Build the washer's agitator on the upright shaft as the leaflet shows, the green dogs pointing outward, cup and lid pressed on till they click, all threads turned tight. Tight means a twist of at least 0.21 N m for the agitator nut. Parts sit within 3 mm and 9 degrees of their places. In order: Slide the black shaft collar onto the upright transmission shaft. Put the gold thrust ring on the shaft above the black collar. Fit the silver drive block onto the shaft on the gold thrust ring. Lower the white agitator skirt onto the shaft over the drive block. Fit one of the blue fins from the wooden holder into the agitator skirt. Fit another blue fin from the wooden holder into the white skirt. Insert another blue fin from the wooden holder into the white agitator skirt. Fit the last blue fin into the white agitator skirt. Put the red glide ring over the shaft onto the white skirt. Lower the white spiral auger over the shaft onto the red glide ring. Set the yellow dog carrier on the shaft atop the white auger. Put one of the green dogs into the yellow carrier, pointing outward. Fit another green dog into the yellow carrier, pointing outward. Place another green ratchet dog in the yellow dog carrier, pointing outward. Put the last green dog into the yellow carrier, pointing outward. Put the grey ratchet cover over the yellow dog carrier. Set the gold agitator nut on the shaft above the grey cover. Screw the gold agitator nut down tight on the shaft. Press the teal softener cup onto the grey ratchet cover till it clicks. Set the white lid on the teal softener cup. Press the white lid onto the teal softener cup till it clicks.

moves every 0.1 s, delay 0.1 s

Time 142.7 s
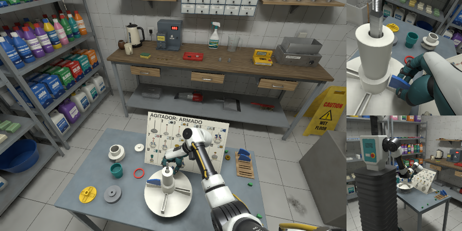C541 R497671346488594467404497528016t514531624i524562626m506562625r490543559l478540553e539624280 E482542

Rt501501500r500497504l500500502
Rr500498503l500500502
Rr500500502
Rr500500502
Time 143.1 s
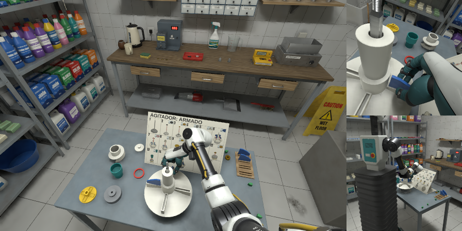C541 R497671346488594467404497528015t515532624i524562626m506562625r490539564l478539557e539624280 E482542

Rl500500502
Rr500501501
Rl501500501
hold
hold
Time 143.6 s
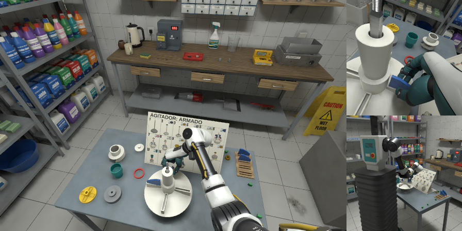C541 R497671346488594467404497528015t515532624i524562626m506562625r490541566l479539559e539624280 E482542

hold
R502485506
R505472513
R509462520499502499500
R513462519498505498500
R525466514494513494500
